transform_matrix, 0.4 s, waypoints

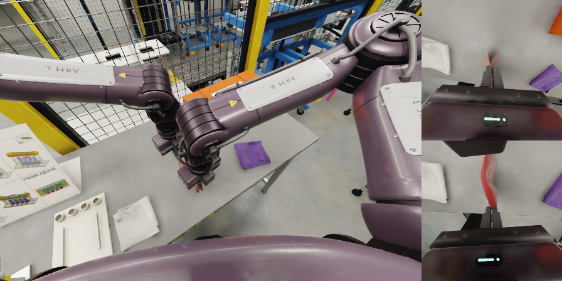R 335 8 152, 9 6 -99, 57 -82 0, 2. L 433 76 151, -5 -3 -100, 57 -82 0, 4. Base. Head -6 53. Camera 130 -7 626, 60 -6 -80, -10 -100 0
right matrix: 0.815 0.573 0.088 0.335 0.570 -0.819 0.059 0.008 0.106 0.002 -0.994 0.152; gripper: 0.002
left matrix: 0.820 0.570 -0.048 0.433 0.569 -0.822 -0.033 0.076 -0.058 0.000 -0.998 0.151; gripper: 0.004
base: 0.000 0.000 0.000
head: -0.099 0.919

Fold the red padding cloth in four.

right matrix: 0.686 0.724 0.071 0.354 0.720 -0.690 0.074 0.005 0.102 0.001 -0.995 0.152; gripper: 0.000
left matrix: 0.691 0.721 -0.042 0.436 0.720 -0.693 -0.035 0.089 -0.055 -0.006 -0.998 0.151; gripper: 0.000
